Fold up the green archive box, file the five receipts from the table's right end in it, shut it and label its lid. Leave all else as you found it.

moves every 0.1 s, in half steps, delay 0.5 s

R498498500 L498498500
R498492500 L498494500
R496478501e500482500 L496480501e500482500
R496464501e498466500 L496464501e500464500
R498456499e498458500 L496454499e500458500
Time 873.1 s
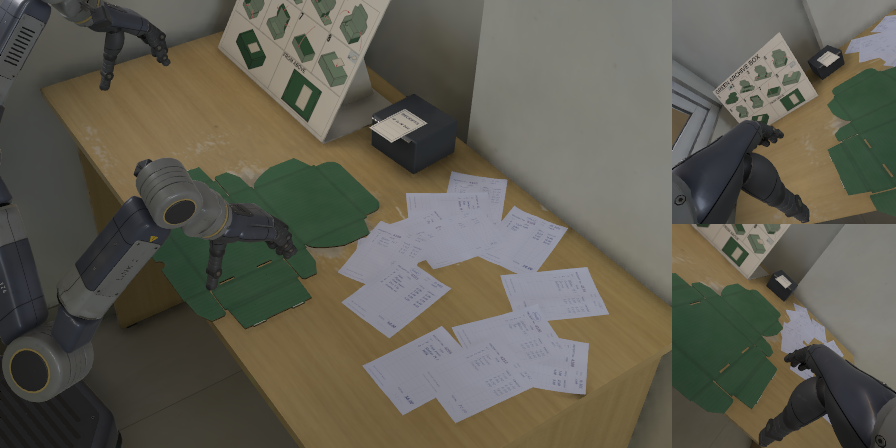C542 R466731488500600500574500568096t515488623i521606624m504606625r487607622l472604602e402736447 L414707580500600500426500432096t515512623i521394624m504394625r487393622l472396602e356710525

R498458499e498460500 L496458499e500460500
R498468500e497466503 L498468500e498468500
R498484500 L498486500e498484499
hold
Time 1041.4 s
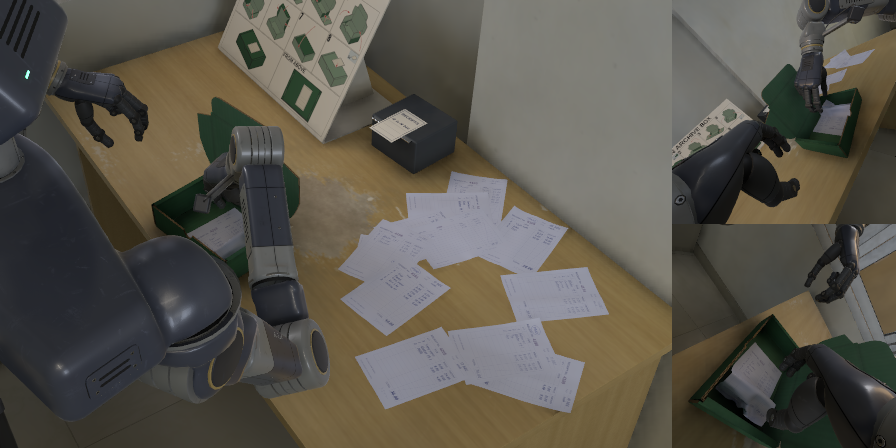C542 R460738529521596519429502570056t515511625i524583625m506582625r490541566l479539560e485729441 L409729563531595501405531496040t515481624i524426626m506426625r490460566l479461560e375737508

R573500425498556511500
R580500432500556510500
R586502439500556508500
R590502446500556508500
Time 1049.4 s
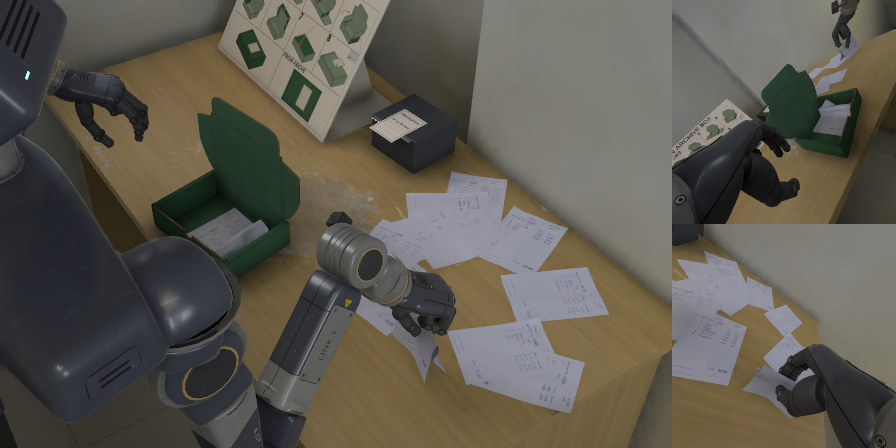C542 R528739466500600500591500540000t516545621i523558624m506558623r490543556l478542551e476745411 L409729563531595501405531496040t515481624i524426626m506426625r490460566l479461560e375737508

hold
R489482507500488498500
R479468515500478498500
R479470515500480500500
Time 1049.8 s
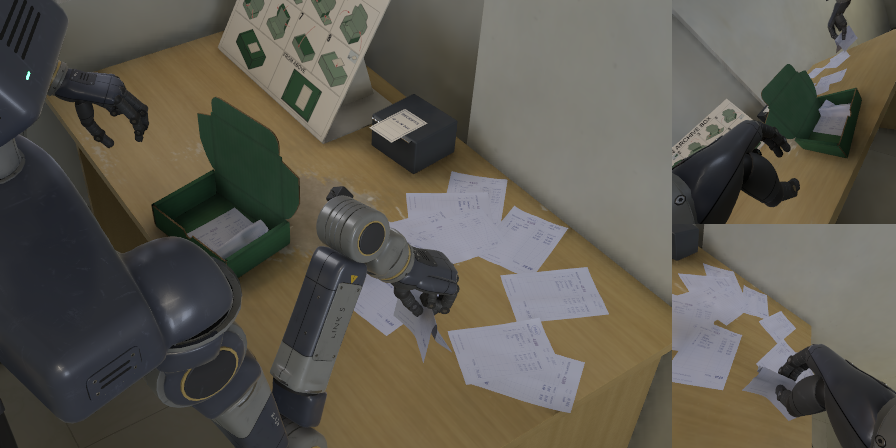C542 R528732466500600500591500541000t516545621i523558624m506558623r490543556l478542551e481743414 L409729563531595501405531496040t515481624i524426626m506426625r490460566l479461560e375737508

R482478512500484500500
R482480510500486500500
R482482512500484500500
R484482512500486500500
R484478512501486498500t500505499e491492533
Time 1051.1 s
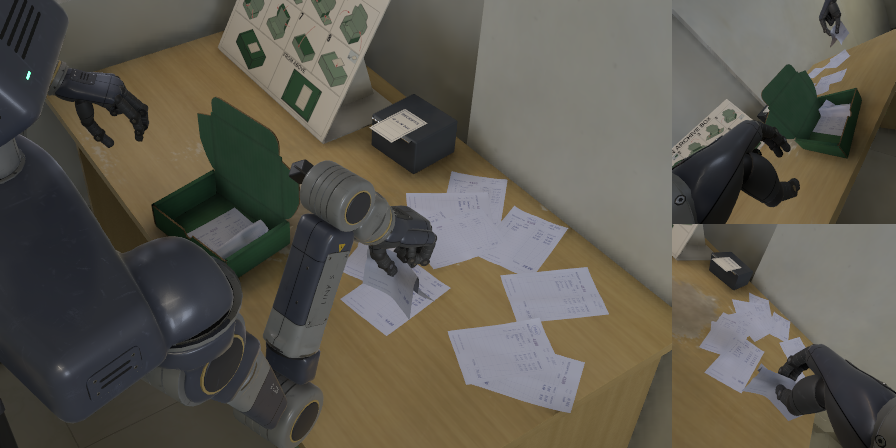C542 R517720475502600500571499570000t516546622i524558624m506558623r490543556l478542551e473737435 L409729563531595501405531496040t515481624i524426626m506426625r490460566l479461560e375737508

R415498549500448498500t500506498e459488508
R415500551500448498500m500497499e470492505
R416500555500448498500e479492505
R419502558500448498500i499495498e483490508
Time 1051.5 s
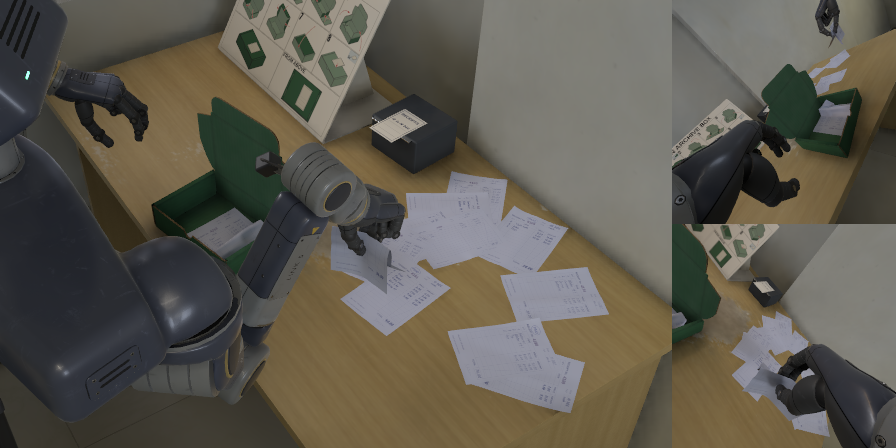C542 R504717484503600500549499587000t516545622i523558625m506558623r490543556l478542551e457731445 L409729563531595501405531496040t515481624i524426626m506426625r490460566l479461560e375737508

R424504561500448500500m499497499e486486511
R429508566500448500500e490482517
R433510571500448500500e492480520
R437510574500448500500e498474525
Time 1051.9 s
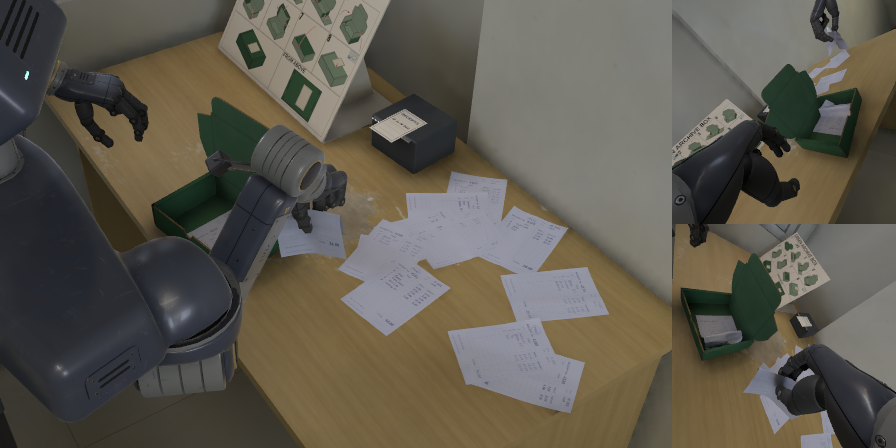C542 R484717495505600500511499599000t516545622i523558625m506557624r490543556l478542551e449729447 L409729563531595501405531496040t515481624i524426626m506426625r490460566l479461560e375737508

R442510577501448498500e501470529
R442516577501448498500e503466532
R445528573500454500500
R457558562502472500500
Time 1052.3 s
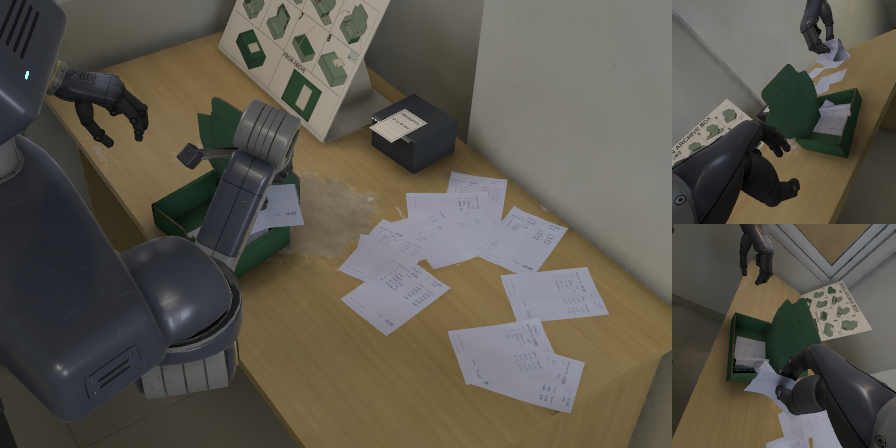C542 R468718510506600501471501596000t516545622i523558625m506557624r490543556l478542551e447726450 L409729563531595501405531496040t515481624i524426626m506426625r490460566l479461560e375737508

R472588546502488501500
R491614525
R506618509
R508598500e501532469
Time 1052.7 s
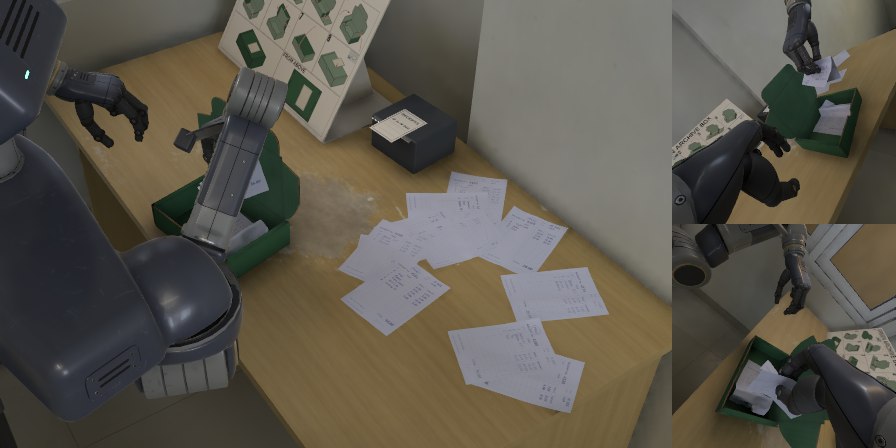C542 R454722528507600502436503577000t516545622i523557625m505557624r490543556l478542551e447718457 L409729563531595501405531496040t515481624i524426626m506426625r490460566l479461560e375737508

R506570499502502500500
R501548498
R501532496
R503520495t500500499i500498500m501499500r500498502l501499502
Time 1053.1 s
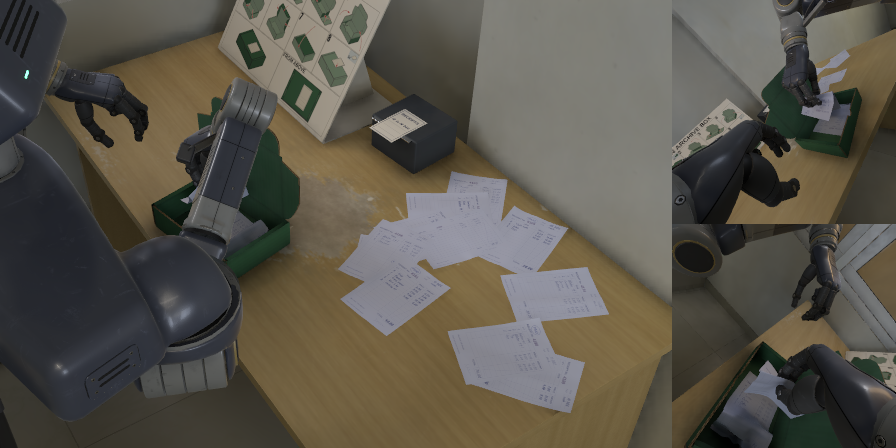C542 R449742536506600503429503570000t516545622i523557625m505557624r490543556l478542551e448724452 L409729563531595501405531496040t515481624i524426626m506426625r490460566l479461560e375737508

R503514495t500489502i501503500m501505501r500499503l500499503
Rt500484503i501506501m501507502r500499506l501497506
Rt500484503i501507501m500508502r500499505l501498506
Rt500491501i500506501m500506501l501499505
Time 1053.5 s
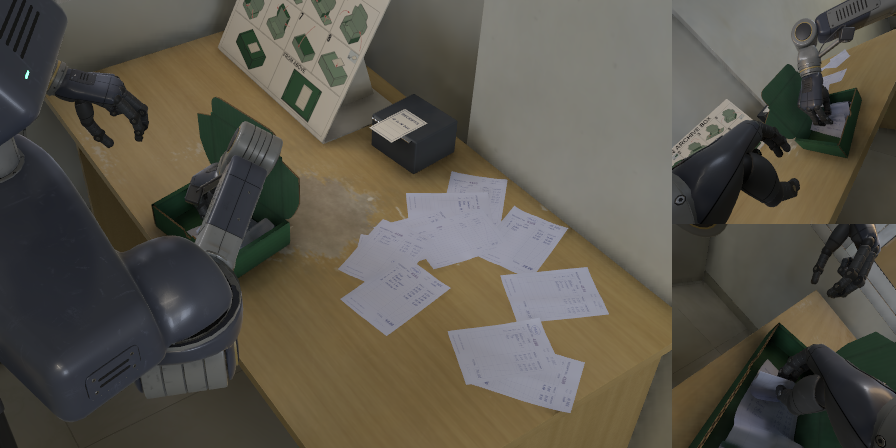C542 R449756537506600503429502571000t516546622i523558625m505557624r490543556l478542551e448727449 L409729563531595501405531496040t515481624i524426626m506426625r490460566l479461560e375737508

Rm500502500r500500502l500500502
Ri500504500r500500502l500500501
Rt500497500i500506500m500502500l500500501
Ri500506500r500500502
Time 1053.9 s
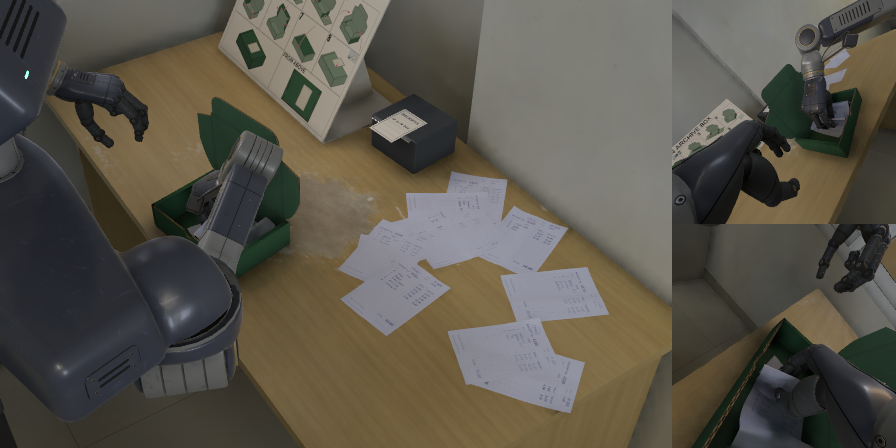C542 R450759537506600503429502571011t515535624i524561625m506562625r490542560l479540556e448728448 L409729563531595501405531496040t515481624i524426626m506426625r490460566l479461560e375737508

Ri500506500r500500502
Ri500504501
Rt500496501i500506501m500503500r500499501
hold
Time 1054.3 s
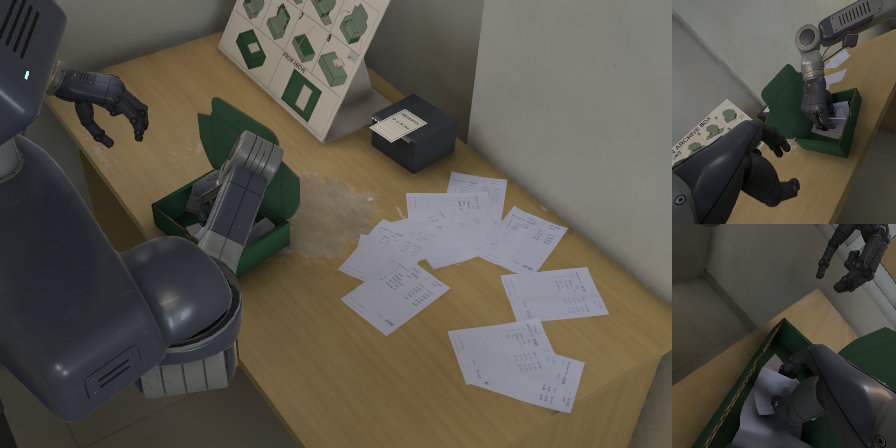C542 R450758536506600503429502571020t515529624i524565625m506565625r490541564l479539559e448728448 L409729563531595501405531496040t515481624i524426626m506426625r490460566l479461560e375737508

Rt500497500
hold
R500498498t500496500i501506500m500503500
R500494498
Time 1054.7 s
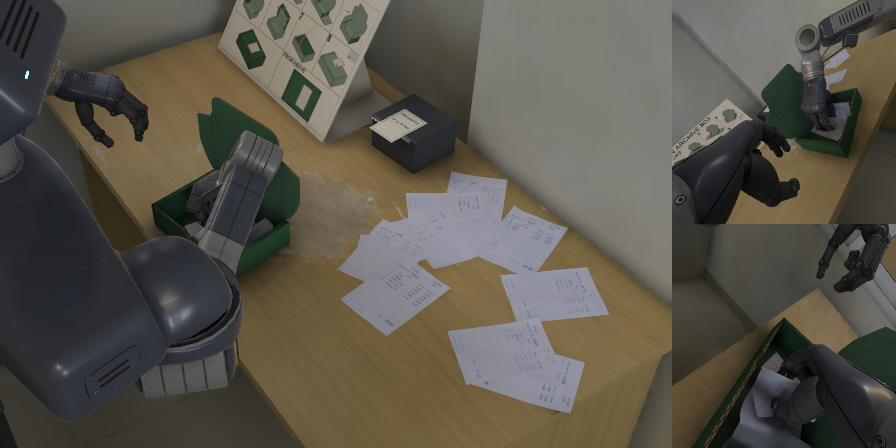C542 R450758536506600503429502571027t515527624i523570625m506567625r490541566l479539560e448728448 L409729563531595501405531496040t515481624i524426626m506426625r490460566l479461560e375737508

R500488498t500494500i501507500m500506500
R500478498t500490500i500507500m500510500
R500464498i500505500
R499440496i499502500
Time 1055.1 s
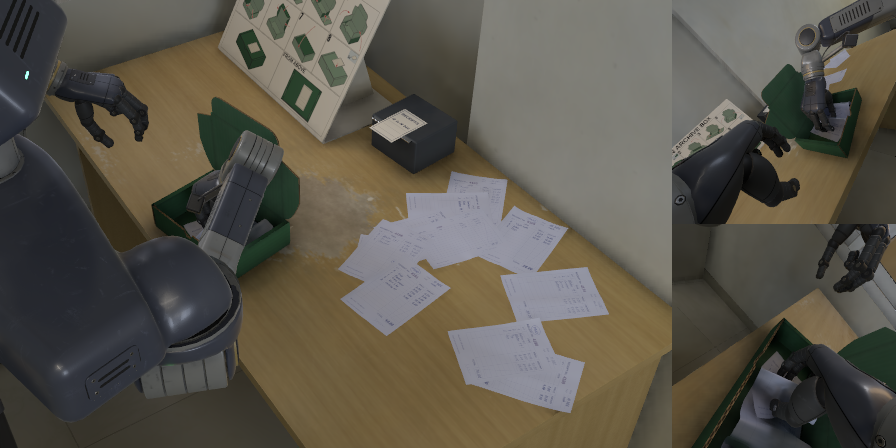C542 R450758536506600503429502571034t515523624i523573626m506571625r490540566l479539560e448728448 L409729563531595501405531496040t515481624i524426626m506426625r490460566l479461560e375737508

R500418484
R510398456t500499500
R524400429500504500500e495496503
R549434412500520500500e496514484
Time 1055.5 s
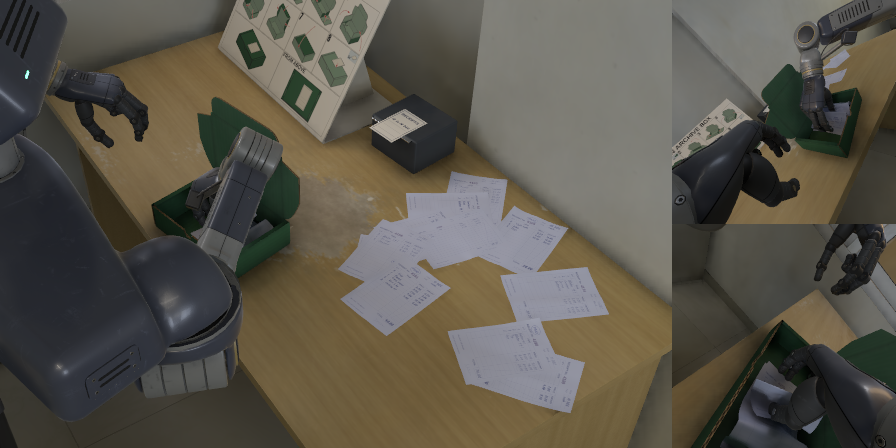C542 R450755536506600503429502571049t515516625i524581626m506579626r490540566l479539560e448727449 L409729563531595501405531496040t515481624i524426626m506426625r490460566l479461560e375737508

R569470408500536502500
R576488412499546502500
R580496420499554502500
R586498428499556502500
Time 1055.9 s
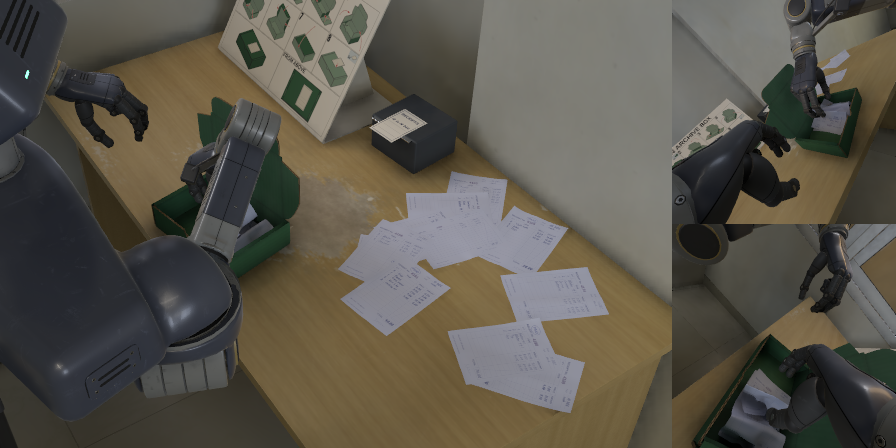C542 R451736530506600504430502571055t515512625i523582626m506582625r490540566l479539560e447725451 L409729563531595501405531496040t515481624i524426626m506426625r490460566l479461560e375737508

R592500437500556502500e509516479
R599500450500556502500
R604502461500556502500
R608502470500558500500
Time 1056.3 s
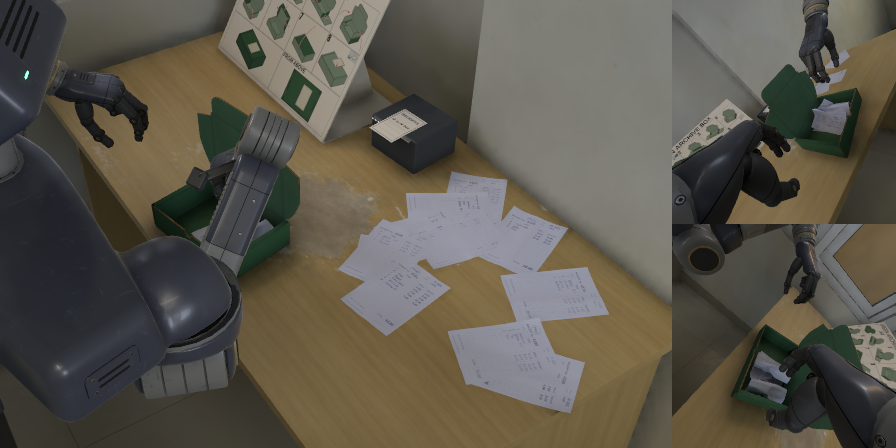C542 R468729510506600503458500591056t515511625i523582626m506582625r490540566l479539560e449732443 L409729563531595501405531496040t515481624i524426626m506426625r490460566l479461560e375737508

R608502477500556500500
R608502479500556502500
R608502477500556502500e520484522
R608500477500556500500
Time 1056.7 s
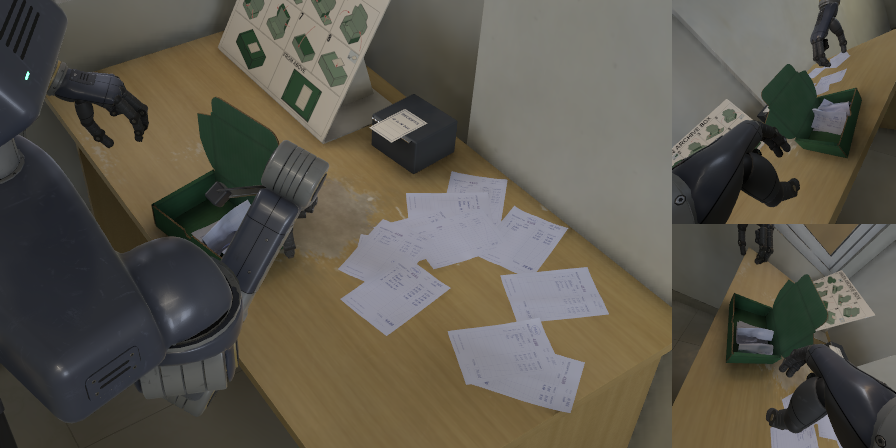C542 R486729500505600502493499600056t515511625i523582626m506582625r490540566l479539560e452735440 L409729563531595501405531496040t515481624i524426626m506426625r490460566l479461560e375737508

R606502477502556500500
R607508475502556500500
R606512471502556500500
R603520465500556500500
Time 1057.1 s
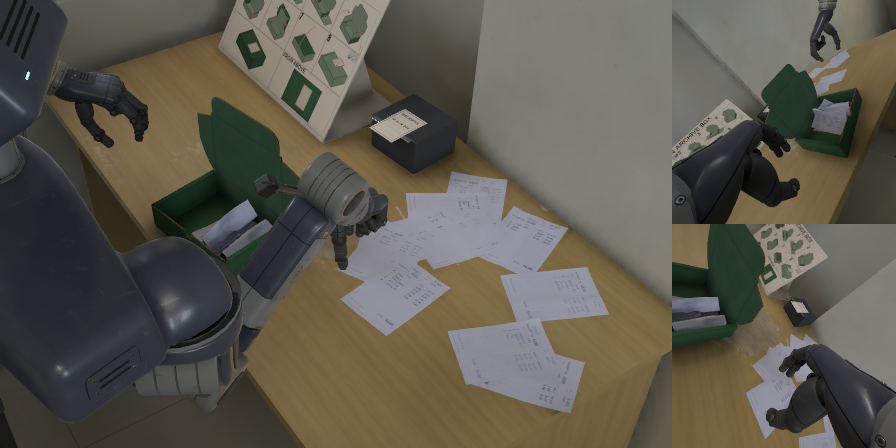C542 R510730495503600500536499593056t515511625i523582626m506582625r490540566l479539560e457733443 L409729563531595501405531496040t515481624i524426626m506426625r490460566l479461560e375737508

R598528462500556502500
R595534459502556500500e525488511
R586536457502552500500
R566530466502542500500
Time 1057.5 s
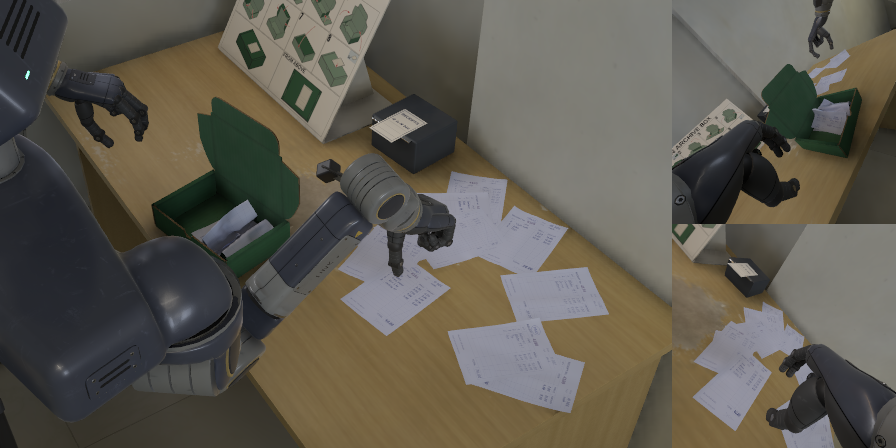C542 R533731490502600499572499570056t515511625i523582626m506582625r490540566l479539560e463729448 L409729563531595501405531496040t515481624i524426626m506426625r490460566l479461560e375737508

R545522475501530498500
R522512487500514498500
hold
hold
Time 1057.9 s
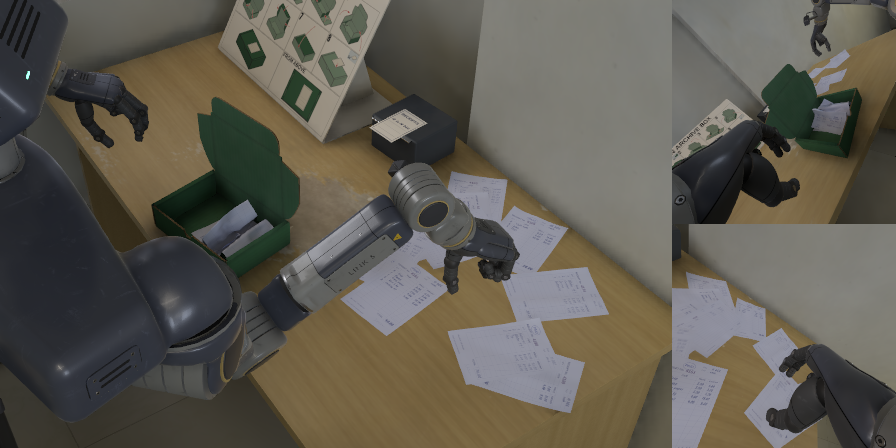C542 R555737481500600500594500534056t515511625i523582626m506582625r490540566l479539560e470726450 L409729563531595501405531496040t515481624i524426626m506426625r490460566l479461560e375737508

hold
hold
Re493488512
hold
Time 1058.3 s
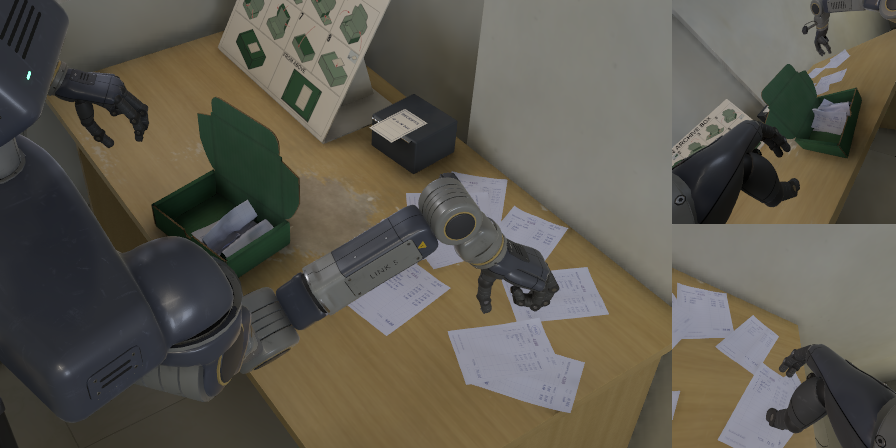C542 R563741477500600500599500516056t515511625i523582626m506582625r490540566l479539560e472726450 L409729563531595501405531496040t515481624i524426626m506426625r490460566l479461560e375737508

hold
hold
hold
R497520497e492504500 L511500493501508504500t500508500i500492500m500491500
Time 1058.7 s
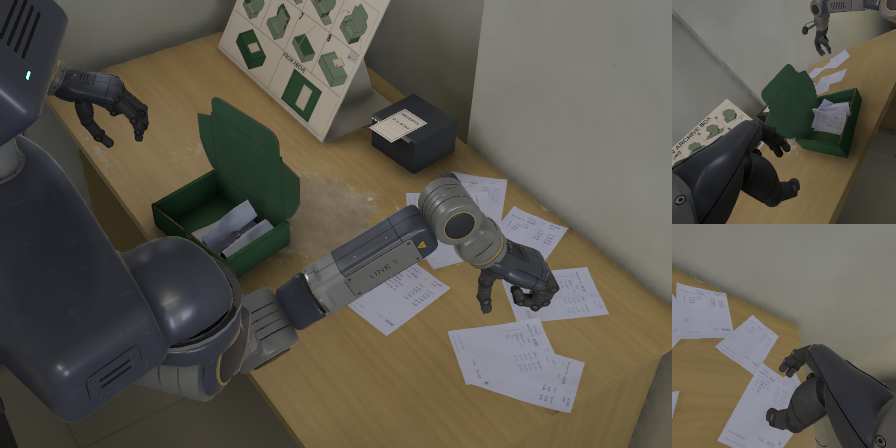C542 R563741477500600500599500516056t515511625i523582626m506582625r490540566l479539560e471725451 L409729563531595501405531496040t515481624i524426626m506426625r490460566l479461560e375737508

R495544495e485514489 L522502489504516507500t500516500i500483500m500483500e494496508
R495568495500502502500 L533504484504524509500t500523500i500478500m500476500e488492511
R495580495 L542504478505530511500t500518500i500483500e488488517
R497562497 L546506477505534513500e491486521
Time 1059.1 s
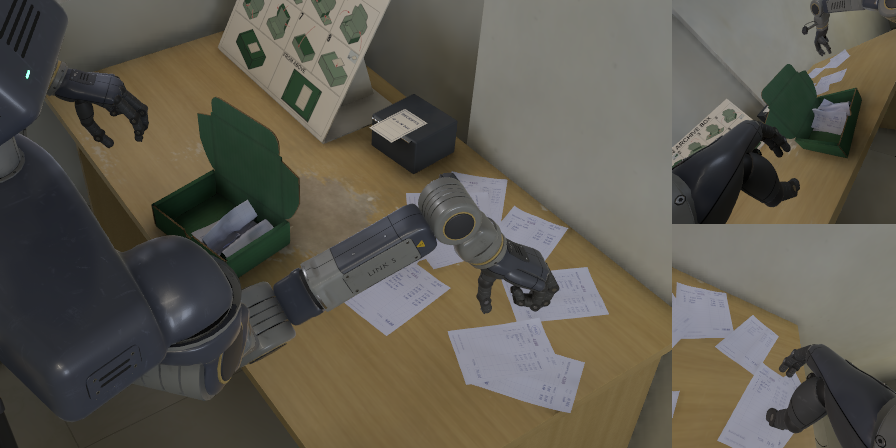C542 R563741477500600500599500517056t515511625i523582626m506582625r490540566l479539560e471725451 L409729563531595501405531496040t515481624i524426626m506426625r490460566l479461560e375737508

R500532498 L546508477506534515500e495484524
R500516498 L546506477505534513500e500482525
R500510498 L546506477505534513500e503480528
L546508477507534513500e503478530
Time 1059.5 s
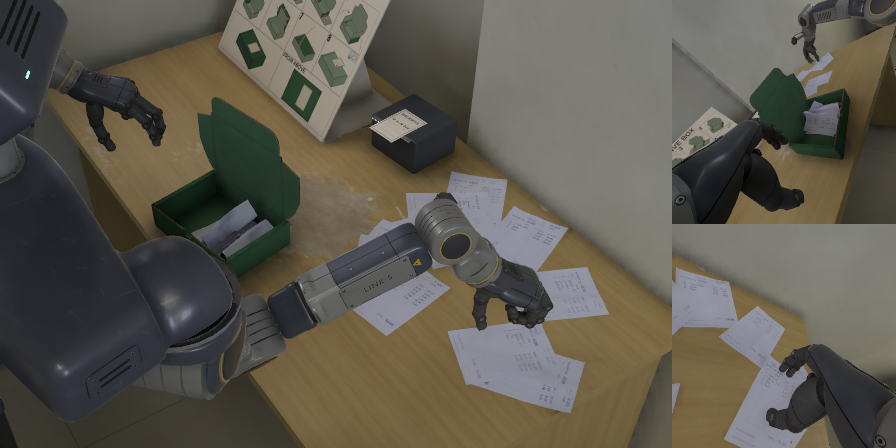C542 R562755477499600500599501516056t515511625i523582626m506582625r490540566l479539560e467729447 L415730560524597498404524514084t515502624i524404626m506403625r490460566l479461560e373735510

L548508476507534513500e498474533
Rt501506500i500497500m500497500r500500499l500500499 L546512477505534513500e494468536
Rt501512499i500495499m500495499r500500497l500500497 L542522478505532513500e493466532
Rt501516498i500493499m500493499l501500497 L537536481504524509500e491474521
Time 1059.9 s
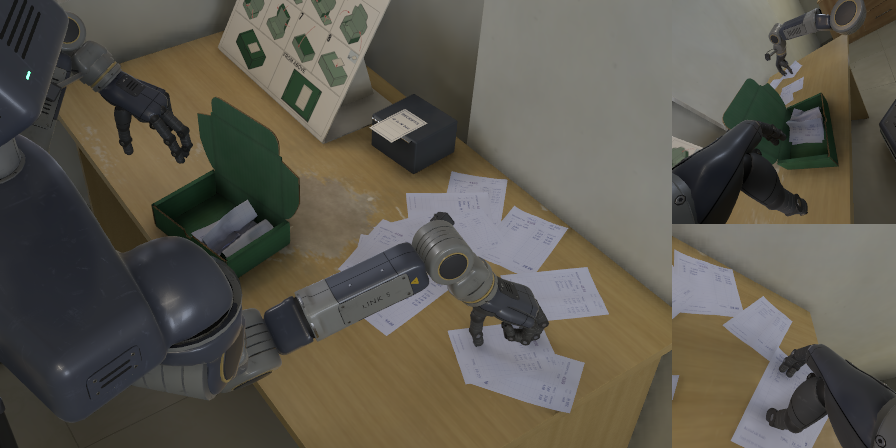C542 R562759477500600500599500516056t515511625i523582626m506582625r490540566l479539560e467731445 L425732555512599498409512540090t515506624i524401626m506401625r490460566l479461560e373731516

Rt501515498i500493499m500493499r500500497 L529550483501516506500e486486511
R499506496t501512498i500493499m500493499r500500497l501501498 L518564488500508502500e480496501
R499506496500500500500t500508499i500493500m500493500l501500498 L508570492e481508488
Rt500506499i500494500m500494500r500500497l500500498 L501564496e492516481
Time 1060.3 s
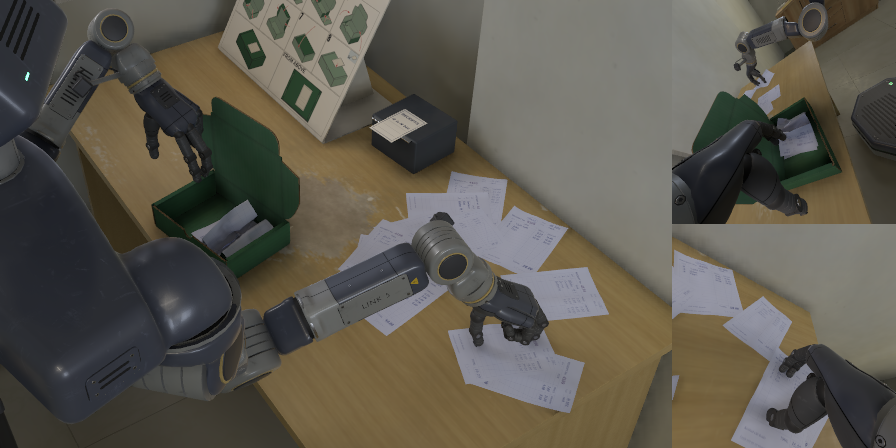C542 R562759477500600500599500516050t515515624i523580625m506580625r490540565l479539559e467731446 L435736551502600500422501562090t515506624i524401626m506401625r490460566l479461560e372725523

R497504497t500505499i500495500m500495500r500500497l500500498 L500552498e498516482
Rt500505499i500495500m500495499l500500498 L500538498
Rt500505499i500495500m500495499r500501497l500501498 L500524498t500497500i500502500m500503500
Ri500496500l500501498 L500512500t500495501i500501500m500502500l500500499
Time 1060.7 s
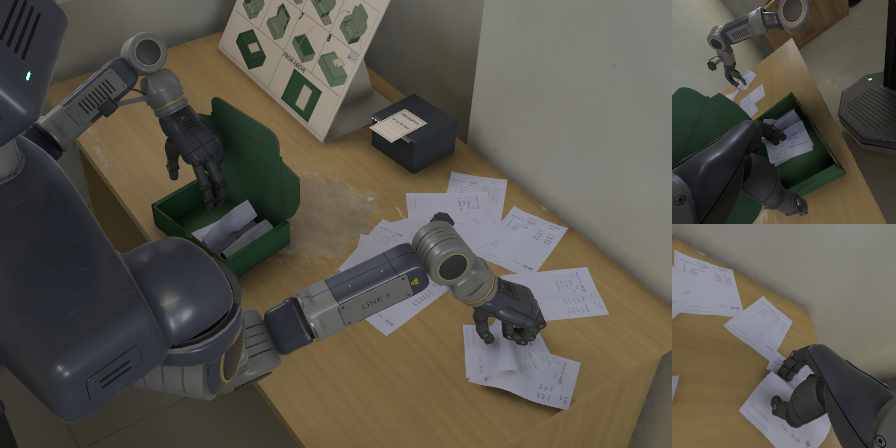C542 R562760477500600500599500516027t516530622i523572624m506571624r490540561l479540556e466731445 L439750548498600501427498568090t515506624i524401626m506401625r490460566l479461560e368723523

Rt500504500i500496500m500496500 L498506500t500497500i500502499m500504500
R500502498t500504500i500497500m500497500r499501499l500501499 L497504503t500497500i500504500m500505501
Ri500497500m500497500l500501499 L495504503t500497500i500505500m500506501
Rt500504499i500496499m500496499r499502499 L495504503t500496500i500506500m499507501
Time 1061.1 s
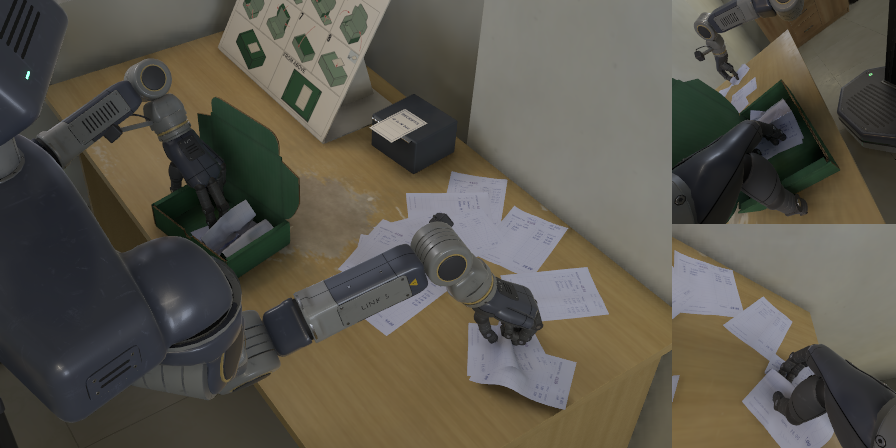C542 R562760477501600501599499516015t516536621i523566624m506565623r491540558l479540553e466731445 L439759548499600501427499568089t515505624i524401626m507401625r490460566l479461560e368726520

Rt500504499 L495504503t500496500m499507501l500500501
Ri499497500m500497500 L495504503t500496500i500505500
R498500499 L493504504t500496500i500506500m500510501
Rt500503499i500497500m499498500 L493504506t500496500i500506500m500512501
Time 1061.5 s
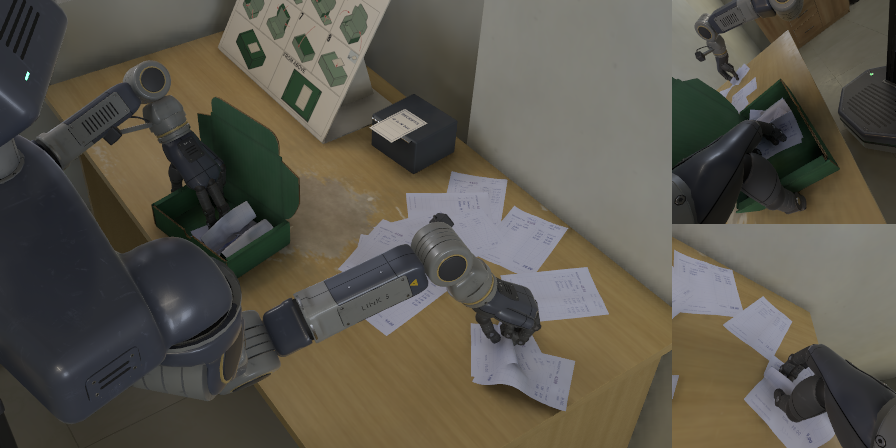C542 R562760477500600501599500516007t516539621i523562624m506562623r490541557l478541551e466731445 L439759549500600500427500568083t515501625i524405625m507401624r490460566l478461559e367726520

R500500498t500504500m500498500 Lt500496500i500506501m500513501
Rt500504499i500497499 L495504503t500496500i500506501m499511501
Rm500497499 L495504503t500497500i500505500m499499500
R500498498t501504499i499497500 L493506504t500497500i500504500
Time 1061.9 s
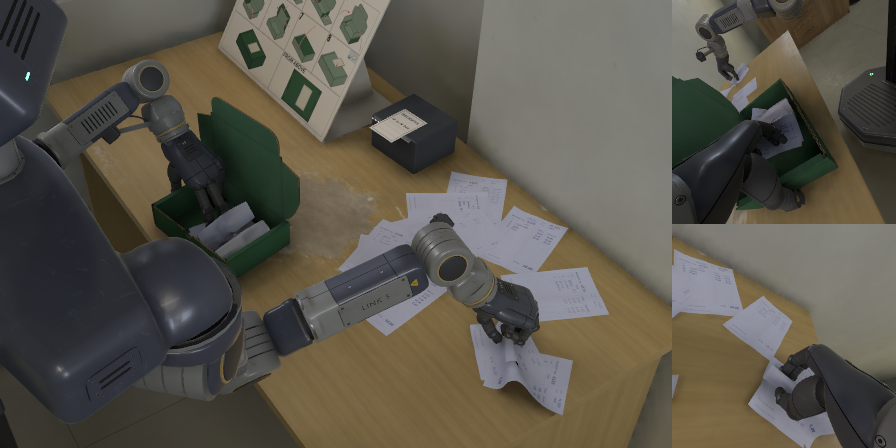C542 R562760477500600500599500516002t516542621i523559624m506558623r490543556l478542551e466731445 L438759549500600500427500568075t515496625i524409625m507404625r490460566l478461560e367726520

R500494498 L493506506t500493500i500504500m500496500
R500488498m500497500 Lt500496500i499500500
R500478500t501505499i500496499m500496500 L495504503t500493500i499500500
R500458500t501506498 L495504503t500497500i500499500
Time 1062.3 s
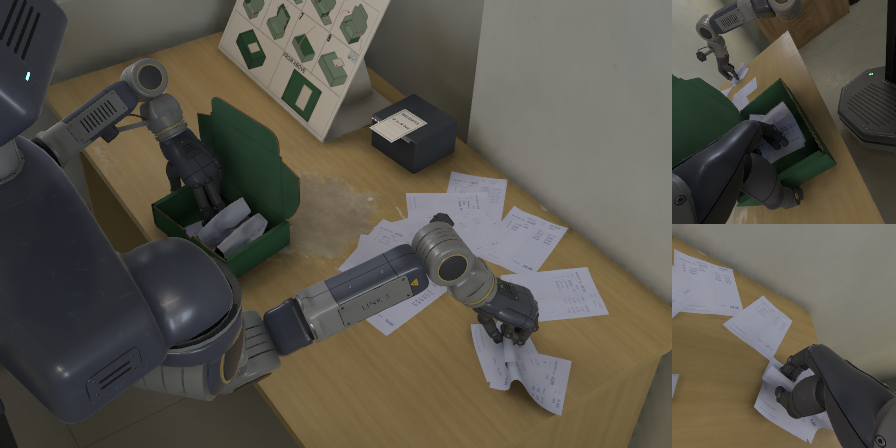C542 R562760477500600500599500516000t516543621i523558624m506557623r490543556l478542551e466731445 L437759550500600500427500568063t515491625i524415626m506412625r490460566l478461560e367726520

R500438498i500495499m500496499 L495504503t499497500
R500418498t501507497m499495498 L497502503t499497500
R500408498 L496494501t500501500
R500418498i499495498 L496474501t500496499i500503500m500504500r500500499l501499499
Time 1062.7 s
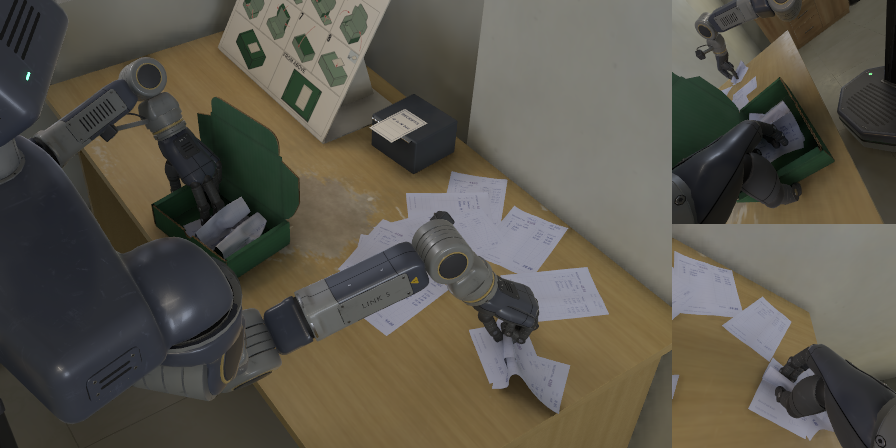C542 R562757477500600500599500516000t516543622i523557625m506556624r490543556l478542551e467730446 L437759551500600500427500568061t516486625i524412625m507408625r490460566l478461560e367726521

R500438498 L496450501t500498500i500507500m500507500r500499500l501500500
R499466496 L492424502502498500500i500512500m500512500e494472526
L484410504500492498500i500512500m500512500r500500501e477456532
R500498498 L473424508496478493500i500505500m500512500e463472511
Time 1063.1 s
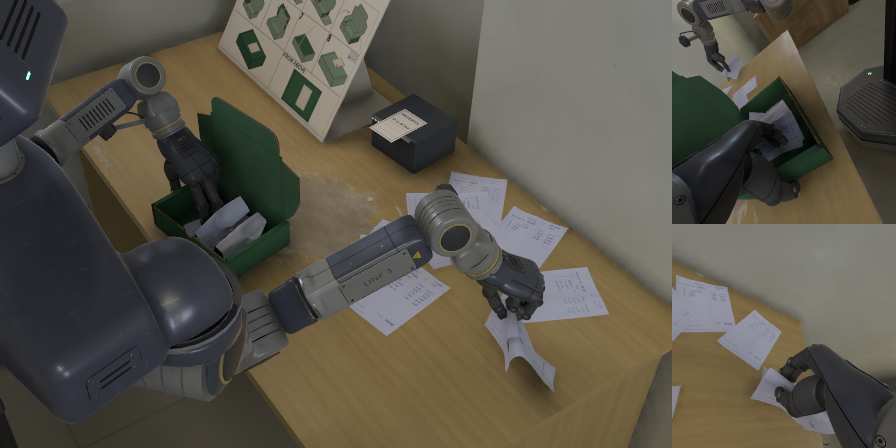C542 R562741477500600500599500516000t516542622i523556625m506556624r490543556l478542551e470725452 L436758551500600501427499568058t515483625i524412626m507407625r490460566l478461560e367725521

L460448514494464485500i500503500m500505500e460504481
L451466518493458481500t500501500m500501500e460522462
L447474521492456481500t500496499i500504499m500501499r500500499l500500499
L445478521492456483500t500500499i500501500m500502500
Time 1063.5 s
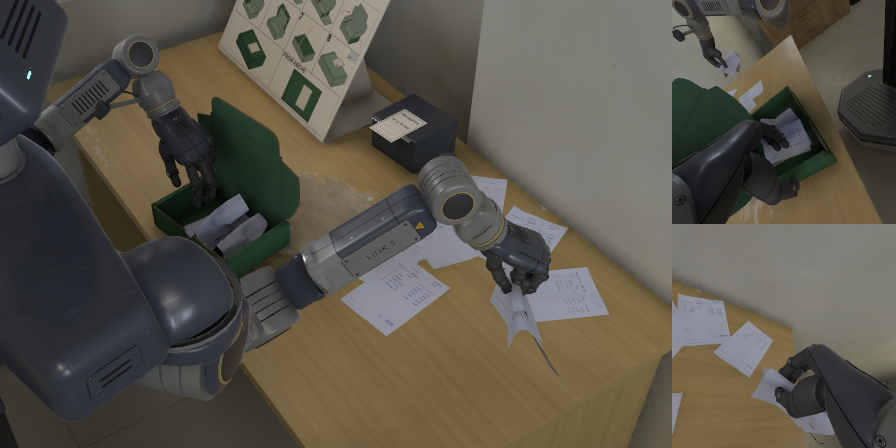C542 R562732477500600500599500516000t516542622i523556624m506555624r490543556l478542551e472721455 L434743552500600501425499566045t515481625i524423626m507418625r490460566l479461560e364720526

L443480520494456483500
L443482520494456483500t500502500
L447482519494458483500r500500501
L456484514495466487500
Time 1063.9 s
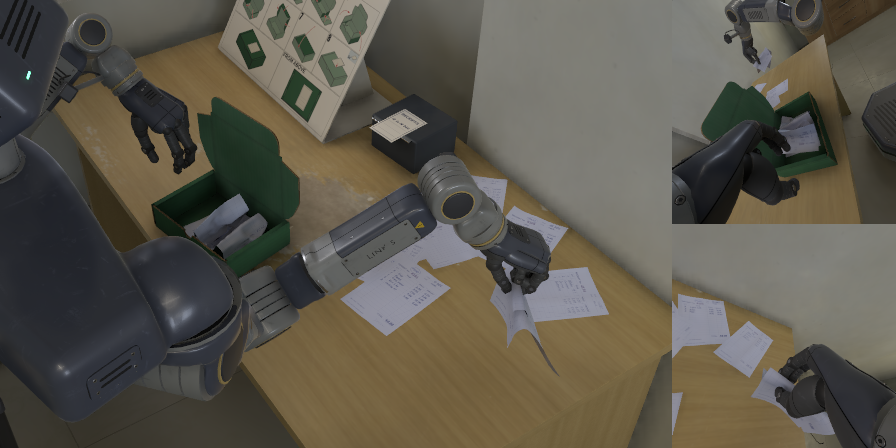C542 R562732477500600500599500516000t516542622i523556624m506555624r490543556l478542551e472721455 L425735556513599498409513540041t515480625i524426625m507423625r490460566l479461560e355723518

L469488509496478491500
L484494504499488494500
hold
hold
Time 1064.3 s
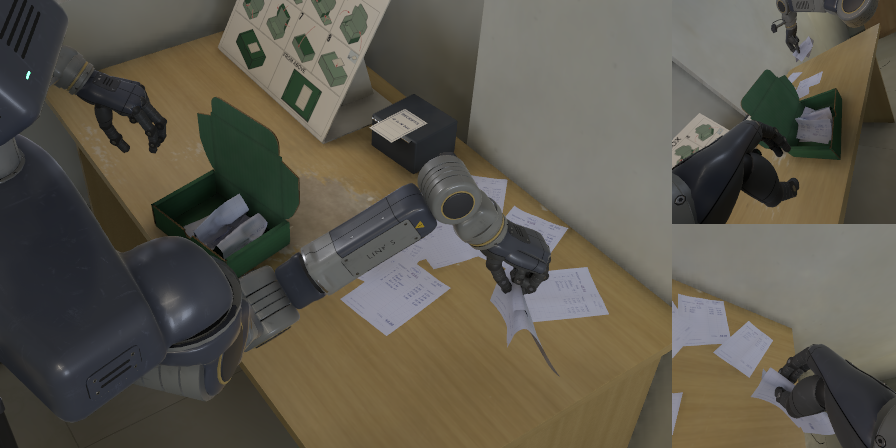C542 R562732477500600500599500516000t516542622i523556624m506555624r490543556l478542551e472721455 L413730561527596500404527508040t515481624i524426626m507425625r490460566l479461559e351729508

L501498498
hold
hold
hold
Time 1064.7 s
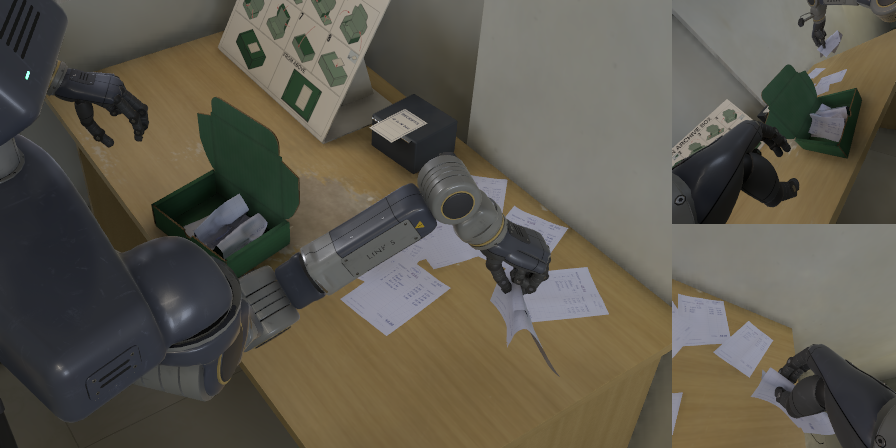C542 R562732477500600500599500516000t516542622i523556624m506555624r490543556l478542551e472721455 L409729563531595501405531496040t515481624i524426626m507425625r490460566l479461559e350731504

L501498496
hold
hold
hold
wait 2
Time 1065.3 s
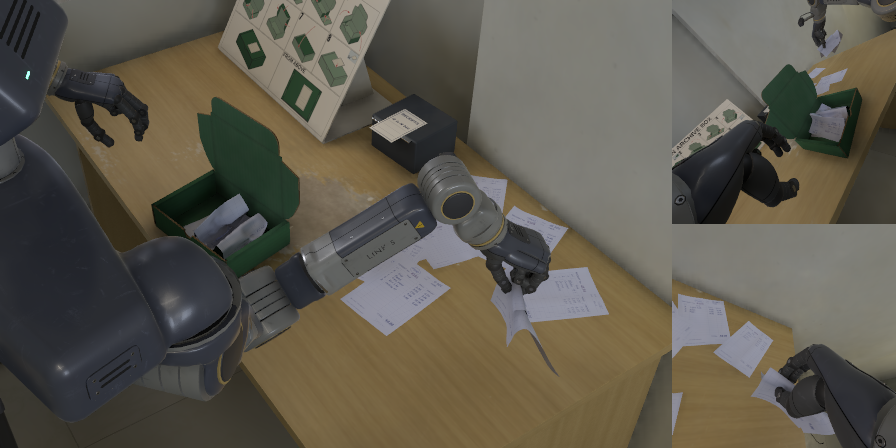C542 R562732477500600500599500516000t516542622i523556624m506555624r490543556l478542551e472721455 L409729563531595501405531497040t515481624i524426626m507425625r490460566l479461559e350731504

hold
R493502496500494500500 L514500489501508504500t500501500i500499500m500499500
R485506495500484500500 L530502479502518510500
R474510494502474500500 L546502467505530513500e503484528
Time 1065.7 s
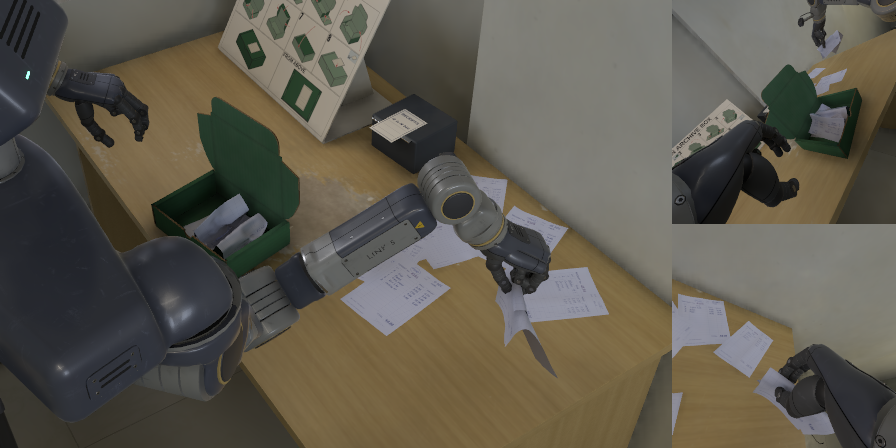C542 R562732477500600500599500516000t516542622i523556624m506555624r490543556l478542551e472721455 L409729563531595501405531497040t515481624i524426626m507425625r490460566l479461559e350731504

R468512493502468500500 L556504458506538515500e506480535
R467514491500466500500 L559506453506540517500e514478542
R467514489500464500500e486518485 L561506455508540519500
R466516487500464500500 L561506455508540517500
R468516485500466502500 L561506453506540517500
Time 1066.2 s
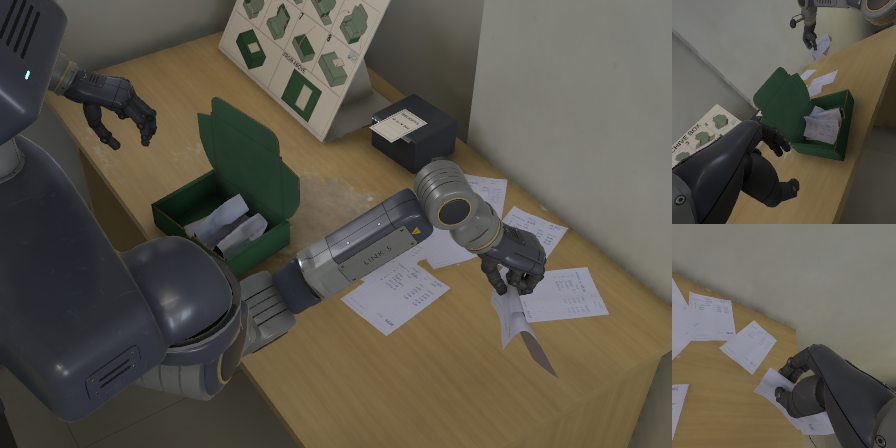C542 R558733476500600500596500527000t516542622i523556624m506555624r490543556l478542551e470723453 L415730559525597499404525510042t515481624i524425626m507425625r490460566l479461559e351729508

R471516482500466502500 L561508453506540517500
R470520478500470502500 L559514455506540517500e536464549
R466528471500482500500 L555532456505530513500e525470535
R465536465 L548552460504520507500e524494513
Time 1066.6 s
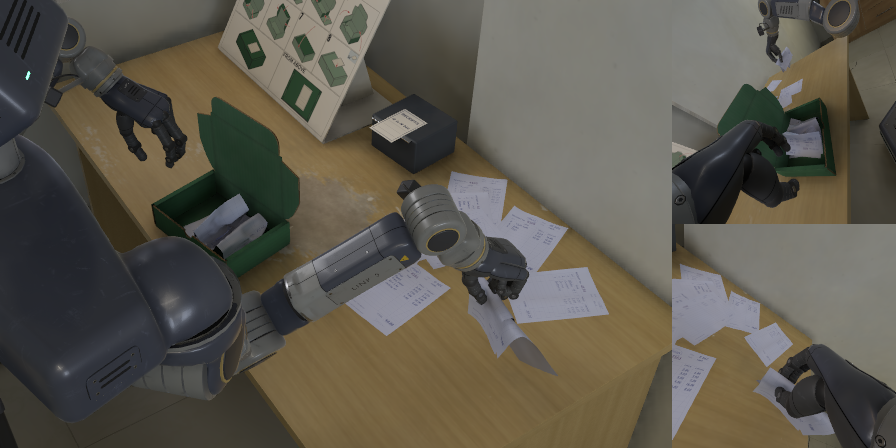C542 R551737475501600500586499552000t516542622i523556624m506555624r490543556l478542551e467728449 L427731549512599499409511540042t515482624i524425626m507425625r490460566l479461559e355724517

R465544467 L535572467503510503500
R471548474 L525584474
R486546485500500502500 L513578485500500498500
R499542496 L503560495
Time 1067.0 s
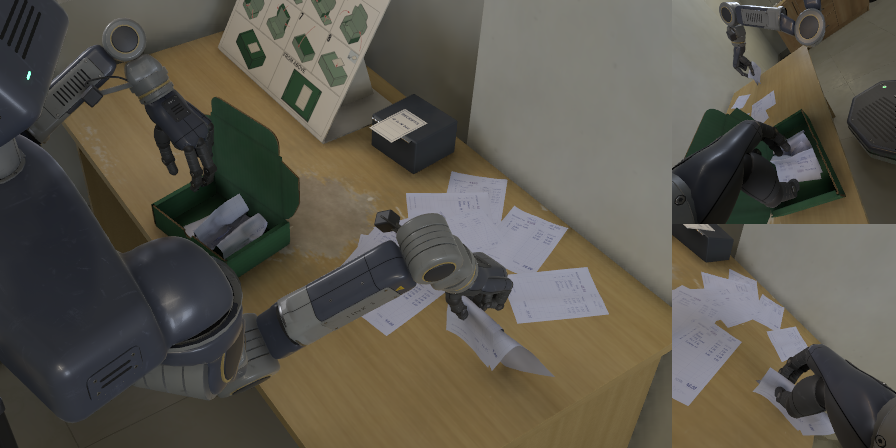C542 R544742470500600500573500568000t516542622i523556624m505555624r490543556l478542551e464734442 L440736540499600502423498564042t515482624i524425626m507424625r490460566l479461559e363718527

R505536505 L498542500
R507532504 L500530498t500503500i500497500m500498500
R505524503 L501516498
R502518500 L501512496t500504500i500494500m500495500
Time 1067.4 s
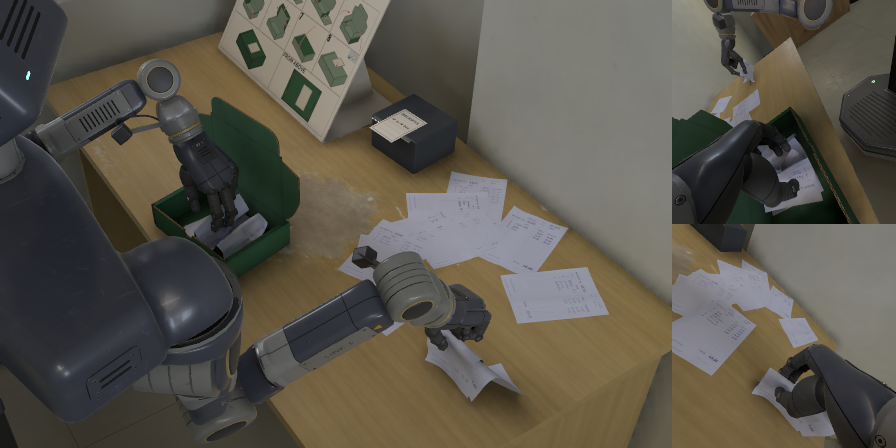C542 R538752465500600500573500569000t516542622i523556624m505555624r490543556l478542551e458741430 L446753534497600502427496568042t515482624i524425626m507424625r490460566l479461559e366724522

R500510500t500503499i500499499m500499499r500500502l500499501 L503512495t500503501i500492501m500493501
Rt499495501i500504500m501504500r500499503l500499503 L505510495t500503500i500490501m500491501
R500504500t499487502i501509501m501510501r500498508l501497506 L505510495t501504500i500486501m500489501
Rt499488503i501507502m501508502r500499505l501498507 L504510493t501502500i500486501
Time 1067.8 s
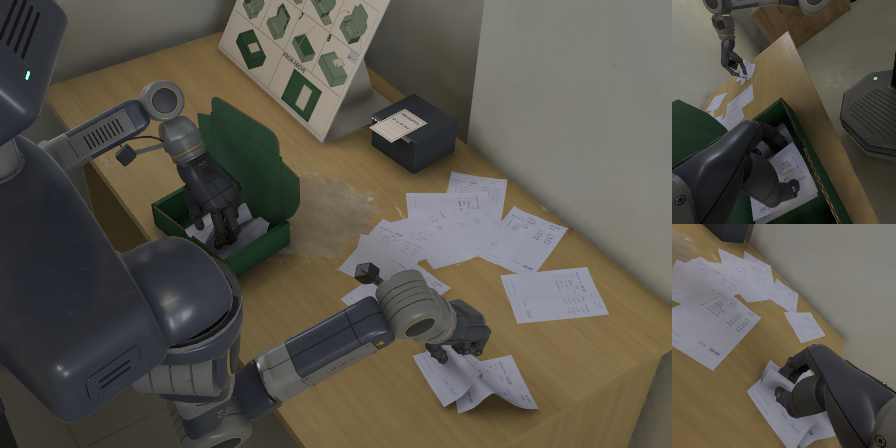C542 R540759466500600500573500568000t516542622i523555624m505555624r490543556l478542551e457742426 L446759534498600502426497568043t515483624i524426625m506425625r490460566l479461559e366726520

Rt499483502i501513502m500512502 L506510492500500502500t500505500i500481500m500487501
Rm500508501r500500502 L508510490t500502500i500484500
Rt500483500i500514500m500512500r500500502l500500501 Lt500505500i500481499m500487501
R500508498t500489500i500509500m500507500r500500502 L506510490
